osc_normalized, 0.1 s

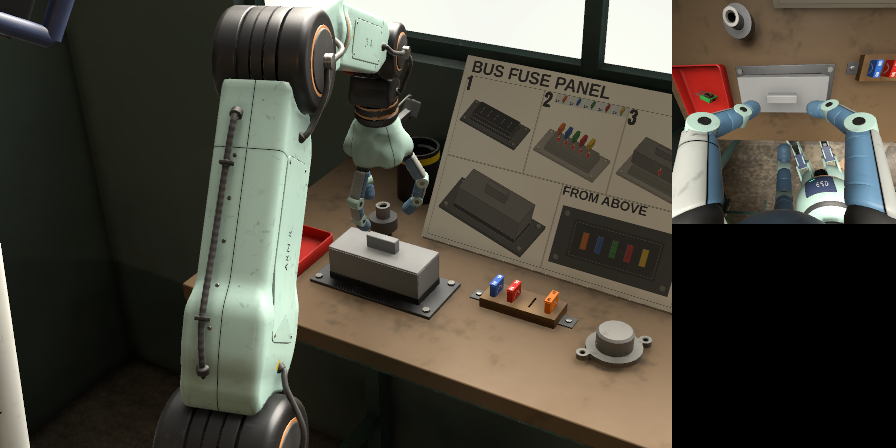R 533 -55 147, 12 1 -99, -81 -58 -10, 64, tips 0 -39 147, 33 19 147, -38 22 147. Base. Camera -704 -264 866, 84 19 -51, 18 -98 -6

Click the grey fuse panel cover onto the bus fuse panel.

[-0.050, 0.006, 0.047, -0.013, -0.108, 0.006, -0.05, 0.000, 0.000, 0.000, 0.000, 0.000, 0.000, 0.009, -0.005, 0.001, 0.000, 0.000, 0.000]
